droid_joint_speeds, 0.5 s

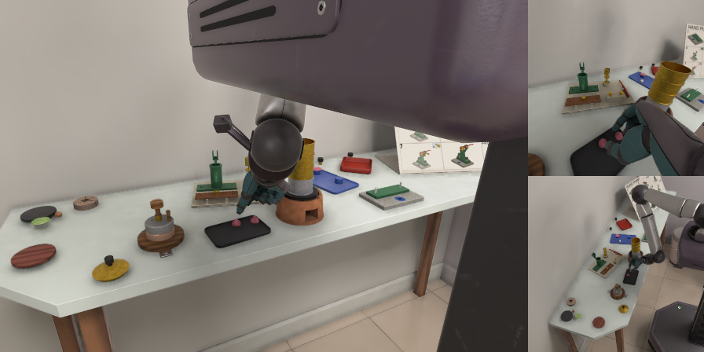R joints 15 89 16 120 12 -78 29, 420 20 59, 39 31 -87, 65 -76 2, 9, tips 15 29 125, 16 64 125, 6 43 74, -10 40 66, -21 39 60. Torso joints 880. Base. Camera -145 239 352, 85 -39 -36, -42 -91 0

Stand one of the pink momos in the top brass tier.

[-0.06, 0.11, 0.03, -0.17, 0.04, 0.05, -0.03, 0.90, 0.000, 0.000, 0.000, 0.000, 0.000, 0.000, 0.000, 0.000, 0.000, 0.000, 0.000, 0.000, 0.000, 0.000, 0.000, 0.000, 0.000, 0.000, 0.000]
